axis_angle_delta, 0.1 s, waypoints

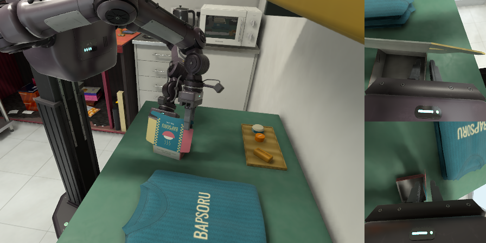R 490 11 137, 5 -32 -95, 4 -94 33, 24. L 369 2 34, 2 -64 -77, -100 -4 0, 20. Base. Camera 724 -603 568, -33 78 -53, 91 41 4

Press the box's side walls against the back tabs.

right position: 0.0 -0.4 -1.0; rotation: 0.78 -0.63 0.02 0.1; gripper: 0.0
left position: 0.1 -0.8 -1.0; rotation: 0.54 -0.06 -0.84 0.7; gripper: 0.0
base: 0.0 0.0 0.0
